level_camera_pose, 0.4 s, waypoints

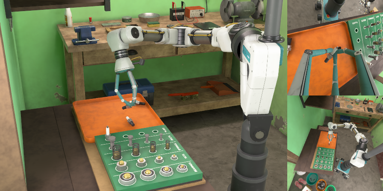R -54 729 1513, 20 90 -38, -51 -24 -83, 6, tips 0 -15 199, 5 5 196, -6 4 197. Base. Camera 825, 0 41 91, 100 1 0
R487682628520590462449476417006t500500500i500500500m500500500 B500500500

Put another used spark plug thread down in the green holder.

R483674603537560430426473438000t500517494i497489497m507487495
